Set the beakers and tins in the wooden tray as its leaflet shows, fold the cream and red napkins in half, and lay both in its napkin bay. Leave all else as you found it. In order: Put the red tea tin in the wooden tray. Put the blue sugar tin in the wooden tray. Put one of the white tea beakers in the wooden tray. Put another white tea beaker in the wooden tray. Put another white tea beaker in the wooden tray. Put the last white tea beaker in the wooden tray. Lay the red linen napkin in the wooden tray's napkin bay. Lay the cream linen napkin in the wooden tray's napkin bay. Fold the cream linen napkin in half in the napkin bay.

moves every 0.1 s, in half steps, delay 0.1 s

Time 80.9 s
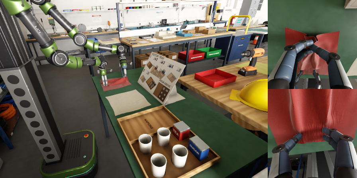C528 R425641545501600499532499405055t500463646i512534647m488536647e377557467 L470631559500600501531501405000t500501640i512494645m488498644e385545561

Rt500528491i500478494m500479495
Rt500522493i500478495m500477495
Rt500514495i500485496m500477495
Rt500509498i500489498m500482496
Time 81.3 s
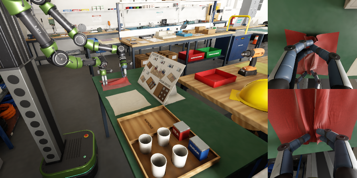C528 R425641545501600498532498405014t500488638i512516642m488524644e377557467 L471631559500600501531501405000t500501640i512494645m488498644e385545561

R496500501t500507499i500491499m500486498
Rt500506499i500492499m500490498
Rt500507499i500493499m500491499
Rt500508498i500493498m500490497
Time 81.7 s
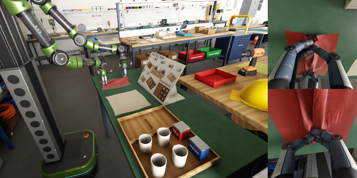C528 R425642545501600498532498405000t500497637i512505641m488509642e377557467 L471631559500600501531501405000t500501640i512494645m488498644e385545561

Rt500508497i500492498m500489497
Rt500509496i500492497m500488496
Rt500510496i500491497
Rm500487495
Rt500510495i500491496
Rt500511494i500490495m500486494
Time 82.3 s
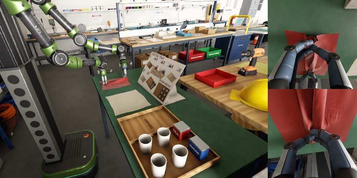C528 R425641545501600499532498405000t500498639i512503643m488508644e377557467 L471631559500600501531501405000t500501640i512494645m488498644e385545561

R498504498
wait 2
R498500498
R498496498
R498486498
R498474498t500511494
R498454498i500490496
R498440498t500511495
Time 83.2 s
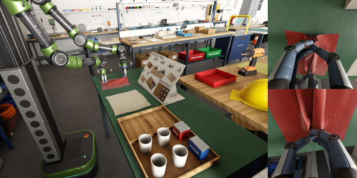C528 R425639545501600499532498405000t500499639i512503643m488504643e377557466 L471632559500600501531501405000t500501640i512494645m488498644e385545561

R498452498i500489495m500490495
R498474498m500489495
Rt500511494i500488494
Rt500493506i500501503m500502503
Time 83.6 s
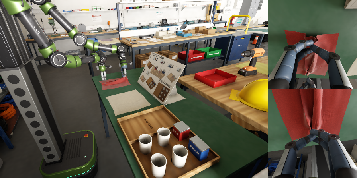C528 R424632545501600499532499405000t500500639i512503643m488504643e375558464 L470631559500600501531501405000t500501640i512494645m488498644e385545561

Rm500502503
Rt500496504m500500502
Rt500487502i500512501m500510501 L498504498
Rt500488501 L498520498
